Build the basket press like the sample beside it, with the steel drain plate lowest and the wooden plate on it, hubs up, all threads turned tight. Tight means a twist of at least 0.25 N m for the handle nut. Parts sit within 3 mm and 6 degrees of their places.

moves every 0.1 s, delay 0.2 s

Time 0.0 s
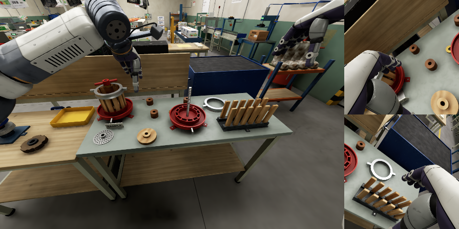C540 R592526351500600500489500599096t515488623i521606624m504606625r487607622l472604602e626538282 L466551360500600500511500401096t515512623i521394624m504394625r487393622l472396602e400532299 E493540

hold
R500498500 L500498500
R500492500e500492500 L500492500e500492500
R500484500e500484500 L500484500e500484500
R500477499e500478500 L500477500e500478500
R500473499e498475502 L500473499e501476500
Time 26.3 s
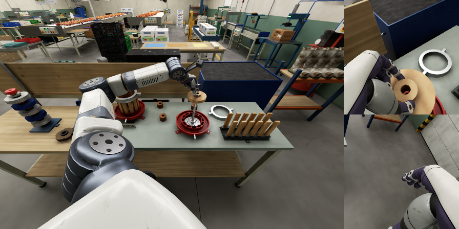C542 R651525219500600500577500564096t515488623i521606624m504606625r487607622l472604602e613538153 L535594397545588487473500404024t515482624i515429625m506455563r490458556l478458551e428564352 E550543

L500531500
L500541500
L500548500
L500549500
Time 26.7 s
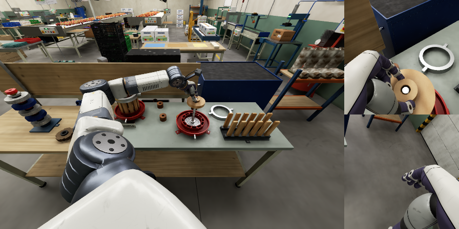C542 R651525219500600500577500564096t515488623i521606624m504606625r487607622l472604602e613538153 L535604397545588487473500404024t515482624i515429625m506455563r490458556l478458551e428565351 E550543

L500550500
L499549500501499500500
L500543500
L500535500
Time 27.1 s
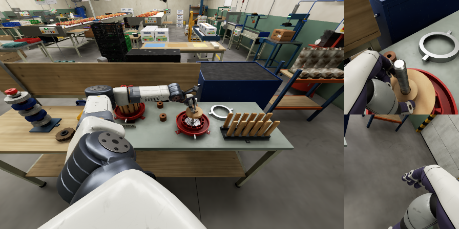C542 R651525219500600500577500564096t515488623i521606624m504606625r487607622l472604602e613538153 L535627397545588487473500404025t515482624i515429625m506455563r490458556l478458551e429572351 E550543

L500526500500500500500
L500517500
L500508500
L500502500
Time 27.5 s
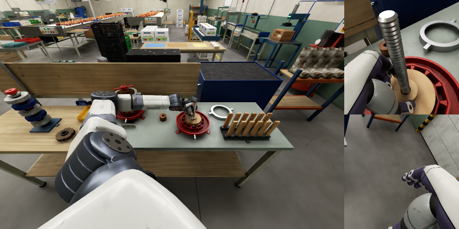C542 R651525219500600500577500564096t515488623i521606624m504606625r487607622l472604602e613538152 L535639397545588487473500404025t516482625i515429625m506455563r490458556l478458551e430576350 E550543

hold
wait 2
Lt500489498i501510498
L500499500t500499500i500500501
L500498500t500502500i500498500
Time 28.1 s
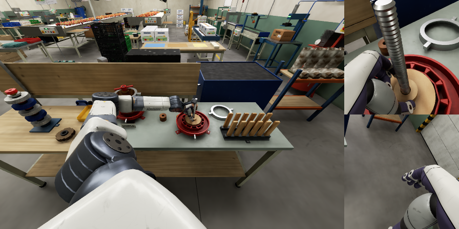C542 R651525219500600500577500564096t515488623i521606624m504606625r487607622l472604602e613538153 L535640397545588488473500404025t516482625i515429625m506455563r490458556l478458551e431577350 E550543

L500496500t500504500i500496500
L498488500500499500500t500509500i500489499m500501503r500501502l500501501
L496480501500496500500t500516499i500482499m500500506r500502506l501503503
L490479502500490500500t500511500i500486500m500500506r500500505l501502505
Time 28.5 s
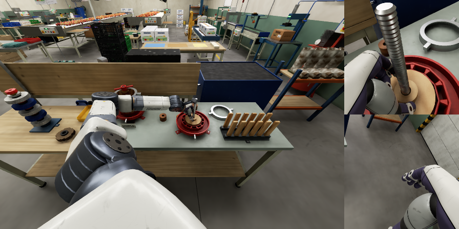C542 R651525219500600500577500564096t515488623i521606624m504606625r487607622l472604602e613538153 L535639397545588488473500404030t515485625i515425626m506455563r490458556l478459551e431577350 E550543

L484483503500485500500t500505500m500500506r500501503
L480489504500482500500i500499500m500501505r500500502l500500502
L478493506500481500500m500501504r500500502l500500502
L477497506500481500500m500500503r500500502
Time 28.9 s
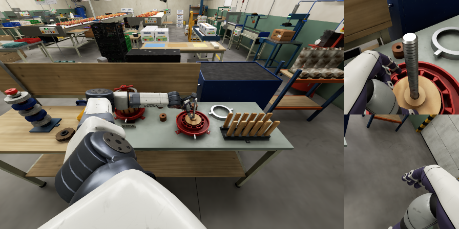C542 R651525219500600500577500564096t515488623i521606624m504606625r487607622l472604602e613538153 L530631399547588495489500401049t515497625i515409626m506456570r490459561l479461556e428573350 E550543

L476500507500481500500r500500502
L476502506500481500500r500500502l501500502
L476501506500481500500r500500502
L476502506500481500500
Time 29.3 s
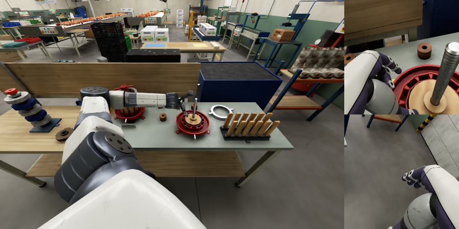C542 R651525219500600500577500564096t515488623i521606624m504606625r487607622l472604602e613538153 L520630402546588508517500401048t515497625i515410625m506456574r490459564l478461557e424570348 E550543

L476502507500481500500r500501501l500500501e500495501
L476503506499481500500e500496501
L477502507500481500500
L477503506500481501500
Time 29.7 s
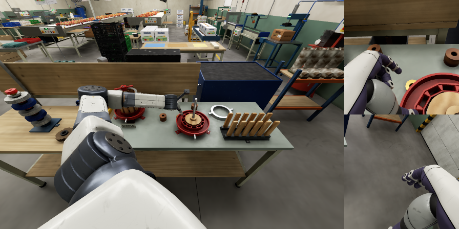C542 R651525219500600500577500564096t515488623i521606624m504606625r487607622l472604602e613538153 L510630405543588521543500410048t515497625i515410625m506456574r490460566l479461559e423569348 E550543

L477503506500481501500
L478504506499482500500
L477505507500481500500
L478506507500481500500
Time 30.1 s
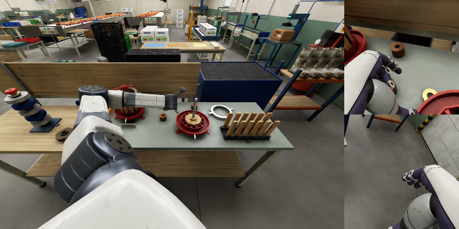C542 R651525219500600500577500564096t515488623i521606624m504606625r487607622l472604602e613538153 L500631408535588531566500425048t515497625i515410625m506456574r490460566l478461559e423569348 E550543

L478507506500481500500
L479509506500481500500
L480511506500481501500
L483515505500482501500
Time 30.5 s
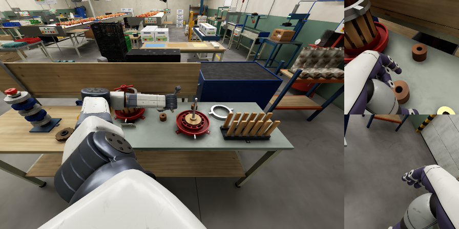C542 R651525219500600500577500564096t515488623i521606624m504606625r487607622l472604602e613538153 L489634412525588541586500449048t515497625i515410625m506456574r490460566l478461559e425572349 E550543

L486518504500483500500
L491520503500487500500
L496519501500492500500
L499512500
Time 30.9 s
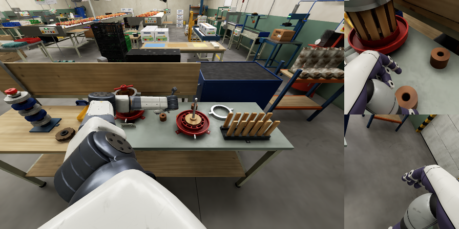C542 R651525219500600500577500564096t515488623i521606624m504606625r487607622l472604602e613538153 L482641414514588545595500470048t515497625i515410625m506456574r490460566l478461559e429578349 E550543

L500504500500499500500
hold
hold
hold
L501506500t500496500i500505500
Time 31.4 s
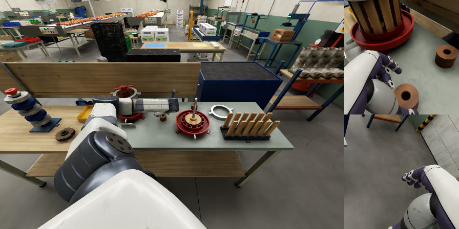C542 R651525219500600500577500564096t515488623i521606624m504606625r487607622l472604602e613538153 L482644414513588545596500473048t515497625i515410625m506456574r490460566l478461559e431580349 E550543

L502512499
L501517499t500496500i500505500
L500518500t500496500i500505500
L500517500i500505500
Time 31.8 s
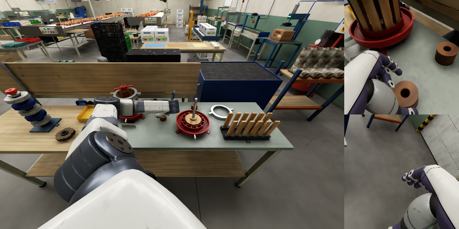C542 R651525219500600500577500564096t515488623i521606624m504606625r487607622l472604602e613538153 L483647413513588545596500473043t515494625i515414625m506456574r490460566l478461559e431581349 E550543

L501512500t500497500i500505500
L500506500t500497500i500505500
Lt500497500i500505500
Lt500497500i500505500
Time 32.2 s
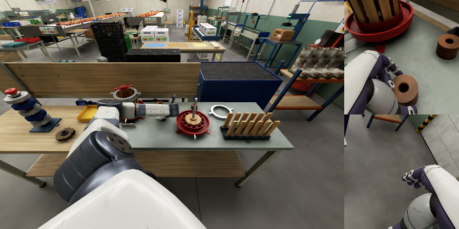C542 R651525219500600500577500564096t515488623i521606624m504606625r487607622l472604602e613538153 L483654413513588545596500473036t515490625i515421625m506456574r490460566l478461559e433585348 E550543

Lt500496500i500505500
Lt500496500i500505500
Lt500497500i500503500
Lt501489499i502511498m500500498r500499498l500500498
L500498500t501482497i502518496m500500497r500500497l501500497
L500488500t501479496i502520495m500500497
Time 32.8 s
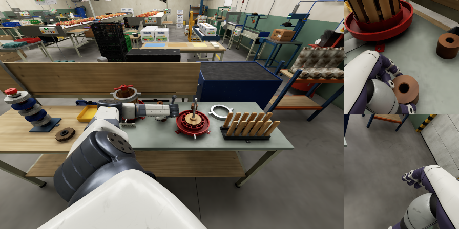C542 R651525219500600500577500564096t515488623i521606624m504606625r487607622l472604602e613538153 L483654413513588545596500473031t515487625i515425626m506456574r490460566l478461559e433585348 E550543

L501475500500501500500t501478496i502521495m500500497r500500497l501499497e494485503
L504462499500507500500m500500497r500500497
L508455497500514500500m500500497l501499498
L516453495500517500500m500500497r500499497l500500498
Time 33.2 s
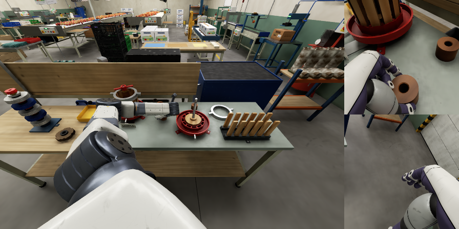C542 R651525219500600500577500564096t515488623i521606624m504606625r487607622l472604602e613538153 L483649413513588545596500473029t515485624i515426625m507456571r490460563l479461556e432582349 E550543

L524456493500518500500
L529458491500518500500m500500497r500499497l500500498
L530459491500518500500
L529458492500518500500m500500497r500499498l500499498
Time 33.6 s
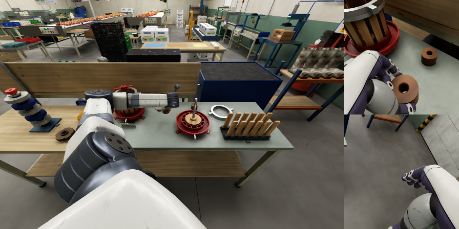C542 R651525219500600500577500564096t515488623i521606624m504606625r487607622l472604602e614538153 L490630411522588541588500452029t515485624i515426625m507456567r490459559l479460554e427572349 E550543

L528457492500519500500
L528457492500519500500
L528457492500518500500m500499499r500499499l500499499
L530459492500518500500
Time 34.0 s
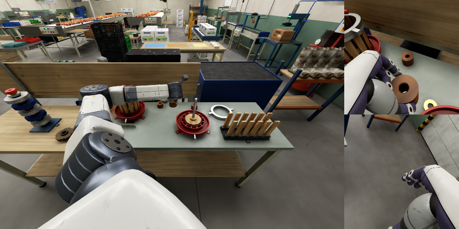C542 R651525219500600500577500564096t515488623i521606624m504606625r487607622l472604602e613538153 L502613407532588534572500431029t515485624i515426625m507456564r490458557l478459552e426568350 E550543

L533462491500518500500e510498506
L537467489500518499500
L540473488500518499500
L541485487500517500500
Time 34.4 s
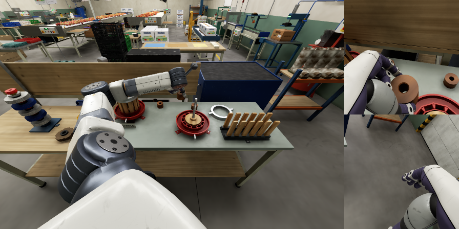C542 R651525219500600500577500564096t515488623i521606624m504606625r487607622l472604602e613538153 L515596403540588524552500414029t515485624i515426625m507455563r490457556l478458551e429567351 E550543

L537495488500514500500
L525506492500510500500
L513511496500506499500
L504509498
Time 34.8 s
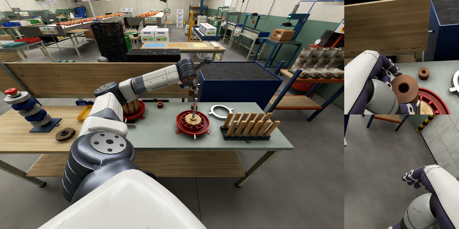C542 R651525219500600500577500564096t515488623i521606624m504606625r487607622l472604602e613538153 L531589397544588514530500405029t515485624i515426625m507455563r490457556l478458551e438570355 E550543

hold
L499500500500500500500
hold
hold
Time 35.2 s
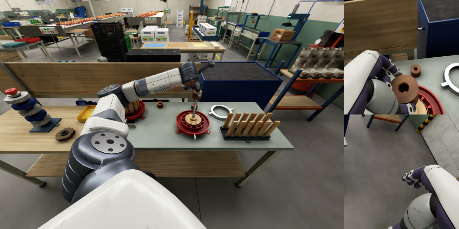C542 R651525219500600500577500564096t515488623i521606624m504606625r487607622l472604602e614538153 L535592396546588512525500403029t515485624i515426625m507455563r490457556l478458551e439572355 E550543

L500506501
L500512502
L500515502
L500517501
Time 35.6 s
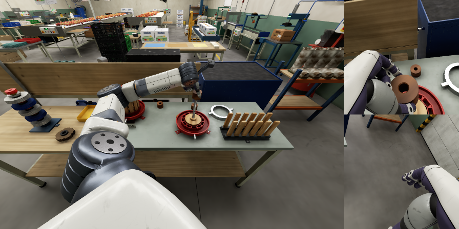C542 R651525219500600500577500564096t515488623i521606624m504606625r487607622l472604602e613538153 L535592396546588512525500403029t515485624i515426625m507455563r490457556l478458551e439572355 E550543

L500524500
L500533500
L500540500
L500543500e497507497
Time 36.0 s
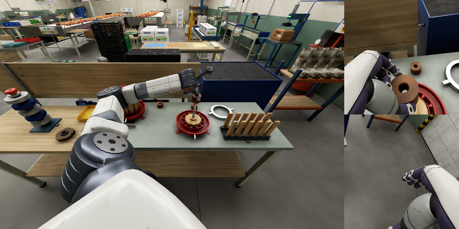C542 R651525219500600500577500564096t515488623i521606624m504606625r487607622l472604602e613538153 L535600397546588512525500403029t515485624i515426625m507455563r490457556l478458551e438574354 E550543

L500545500
L499543500
L499537499
L500528500
